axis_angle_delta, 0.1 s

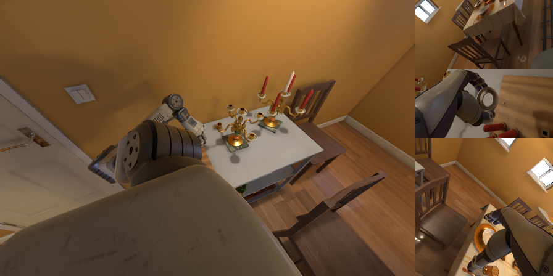R 487 -364 1315, 1 1 -100, 100 4 1, 96, tips 15 -12 123, 21 106 124, 4 106 125, -13 107 122, -28 104 102. L 210 516 1019, 1 0 -100, -65 76 0, 50, tips 15 -13 124, 24 -79 125, 6 -78 125, -10 -43 56, -22 -42 51. Base. Head 66 50. Camera 81 71 1601, 26 59 -77, 92 -40 0

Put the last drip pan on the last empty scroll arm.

right position: 0.0 0.0 0.0
left position: 5.6 2.5 1.0; rotation: -0.31 -0.66 0.69 0.7; gripper: 3.6; thumb: 0.1 -1.4 -0.2; index: -0.1 0.8 -0.1; middle: 0.0 0.7 -0.2; ring: 0.0 0.1 0.0; little: 0.1 0.0 0.0
base: 0.0 0.0 0.0
head: -0.1 0.0
